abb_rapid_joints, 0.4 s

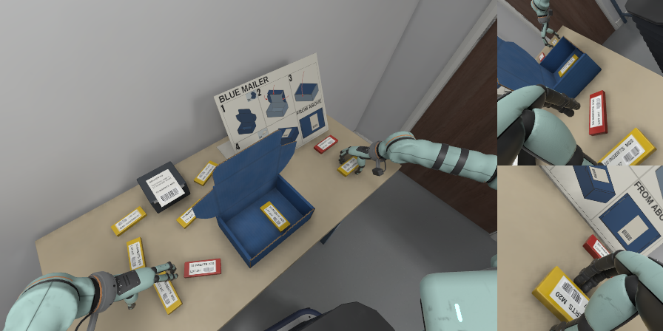R joints 45 88 -46 106 87 -50 37, 522 -377 14, 0 0 -100, 97 23 0, 51, tips 13 5 105, 18 69 105, 4 69 106. L joints 30 98 -17 114 150 -77 -32, 399 316 121, 0 0 -100, -22 98 0, 81, tips 13 10 103, 18 -89 104, 3 -90 105. Torso joints 217. Base. Camera 225 163 695, 54 -26 -80, -44 -90 -1
T_ROB_R: MoveAbsJ [45.4,87.9,-46.4,105.5,86.6,-50.2,37.2], vmax, fine, tool0;
T_ROB_R: g_MoveTo 51.1;
T_ROB_R: Set_thumb [13.1,5.4,104.9];
T_ROB_R: Set_index [18.1,69.1,105.5];
T_ROB_R: Set_middle [3.6,69.1,105.6];
T_ROB_L: MoveAbsJ [30.2,98.2,-16.9,114.0,150.1,-77.3,-32.0], vmax, fine, tool0;
T_ROB_L: g_MoveTo 80.6;
T_ROB_L: Set_thumb [12.7,10.4,103.3];
T_ROB_L: Set_index [17.8,-89.0,104.3];
T_ROB_L: Set_middle [3.4,-89.5,105.3];
Set_torso [217.1];
Set_base [0.0,0.0,0.0];

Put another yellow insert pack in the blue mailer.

T_ROB_R: MoveAbsJ [45.4,88.0,-46.4,105.7,86.6,-50.2,37.3], vmax, fine, tool0;
T_ROB_R: g_MoveTo 38.2;
T_ROB_R: Set_thumb [13.1,10.7,104.9];
T_ROB_R: Set_index [18.1,61.2,105.5];
T_ROB_R: Set_middle [3.6,60.2,105.7];
T_ROB_L: Set_thumb [12.7,10.3,103.3];
Set_base [0.0,0.1,0.0];
